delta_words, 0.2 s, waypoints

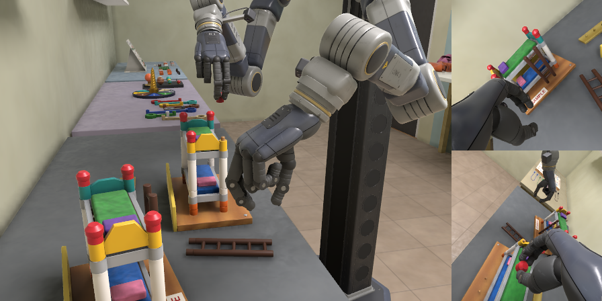R -15 160 906, 0 100 1, 14 1 -99, 14, tips 16 32 124, 24 61 125, 6 61 125, -10 42 59, -21 41 53. L 51 242 512, 0 100 0, 99 0 17, 25, tips 15 -27 124, 23 -67 126, 7 -67 125, -10 -40 66, -21 -39 59. Base. Camera 426, 0 32 95, 100 1 0

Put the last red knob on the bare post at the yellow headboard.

R right 2 up 12 near 88 tipnear 1 ccw 14 close 13t501507498i499495499m500497499r500500500l500500499 L right 0 cw 1 open 1t500501500i501499500r500500500l500500500 B500500500
